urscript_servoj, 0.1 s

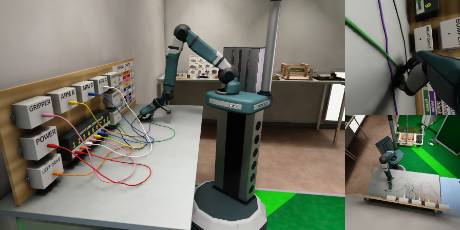R joints 50 43 129 -43 -44, 371 -397 0, -10 -54 -84, 96 -29 7, 0, tips 17 36 106, 19 54 107, 7 44 65. Torso joints 635. Base. Camera 1203 758 491, -65 -69 -31, -73 69 -1
servoj([0.8803, 0.7507, 2.2538, -0.7572, -0.7679])
rq_move(255)
set_thumb([0.017, 0.036, 0.106])
set_index([0.019, 0.054, 0.107])
set_middle([0.007, 0.044, 0.065])
set_torso([0.635])
set_base([0.000, 0.000, 0.0000])

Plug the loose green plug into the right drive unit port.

servoj([0.8769, 0.6997, 2.2700, -0.7196, -0.7787])
set_thumb([0.018, 0.043, 0.103])
set_index([0.020, 0.047, 0.104])
set_middle([0.007, 0.045, 0.063])
set_base([0.000, 0.000, -0.0002])
